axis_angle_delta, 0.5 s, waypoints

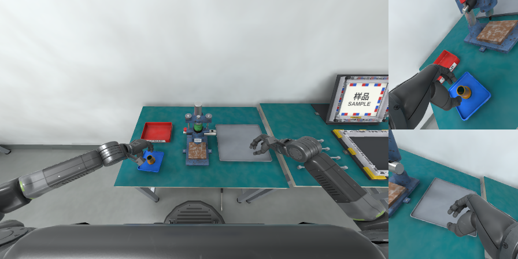R 379 -299 874, -3 33 -94, 99 -11 -7, 19, tips 13 29 124, 25 63 127, 6 63 125, -10 40 63, -22 40 57. L 375 245 828, 0 -1 -100, -94 35 -1, 40, tips 15 -19 124, 23 -74 125, 6 -74 125, -10 -40 66, -21 -39 60. Base. Head 0 52. Camera 67 -1 1443, 61 0 -79, 0 -100 0

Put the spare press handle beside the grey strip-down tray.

right position: -16.9 -8.8 -2.5; rotation: -0.53 0.06 -0.85 30.3; gripper: 3.5; thumb: 0.2 -0.7 0.0; index: -0.1 0.9 -0.1; middle: 0.0 0.8 -0.1; ring: 0.0 0.0 0.3; little: 0.1 -0.1 0.3
left position: 0.0 0.0 0.1; gripper: 4.0; thumb: 0.0 0.0 0.0; index: 0.0 0.0 0.0; middle: 0.0 0.0 0.0; ring: 0.0 0.0 0.0; little: 0.0 0.0 0.0
base: 0.0 0.0 0.0
